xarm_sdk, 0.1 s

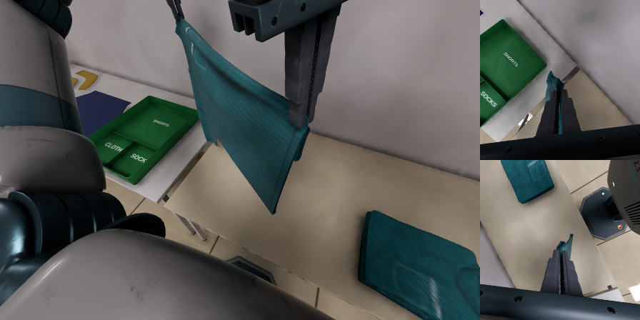R 336 38 565, 13 -18 -98, -78 58 -21, 4. L 702 534 565, 33 10 -94, 79 -58 21, 6. Base. Head 25 52. Camera 124 35 711, 55 26 -79, 42 -91 0
right.set_servo_cartesian([336.0, 38.3, 564.7, -167.8, -3.8, -127.4])
right.set_gripper_position(25)
left.set_servo_cartesian([701.8, 533.7, 565.1, 167.3, -15.3, 56.9])
left.set_gripper_position(41)
base.move(0.0, 0.0, 0.0)
head.move(24.9, 52.0)

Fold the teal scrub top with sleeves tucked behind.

right.set_servo_cartesian([335.6, 38.2, 565.0, -167.7, -3.9, -127.3])
right.set_gripper_position(6)
left.set_servo_cartesian([701.6, 533.8, 565.4, 167.2, -15.4, 57.0])
left.set_gripper_position(48)
